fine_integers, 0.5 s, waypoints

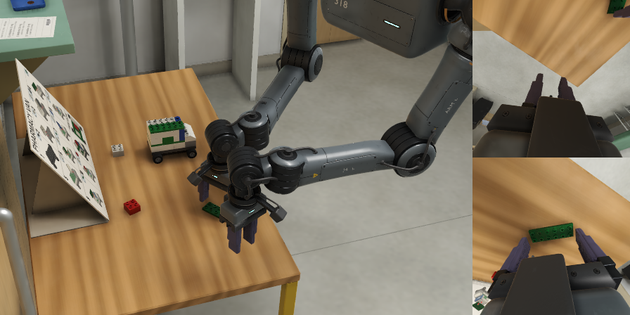R 338 -183 37, 0 0 -100, -18 98 0, 94. L 455 9 124, 0 0 -100, -100 2 0, 33. Base. Camera 1219 728 1183, -56 -55 -62, -72 70 3
33810,-18259,3663,-2915,31274,9,9400,45509,871,12410,-21983,22412,6,3343,0,0,0

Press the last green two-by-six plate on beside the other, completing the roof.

33749,-18157,1990,-2921,31273,5,9400,45511,869,12403,-21983,22412,5,3343,-3,-11,-1
